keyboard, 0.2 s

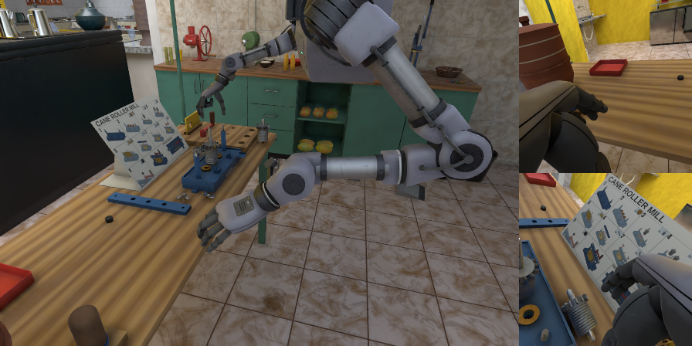R -205 445 1360, 10 98 -16, -95 4 -31, 80, tips 15 -1 125, 25 94 125, 5 94 125, -11 40 66, -27 38 59. L -74 470 592, -25 90 36, 92 10 38, 96, tips 15 12 123, 26 -105 124, 5 -106 125, -16 -106 122, -40 -102 103. Base. Camera 645, 0 48 88, 100 -1 0

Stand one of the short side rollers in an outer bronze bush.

R> d6 f4 w11 i1 q8 j1
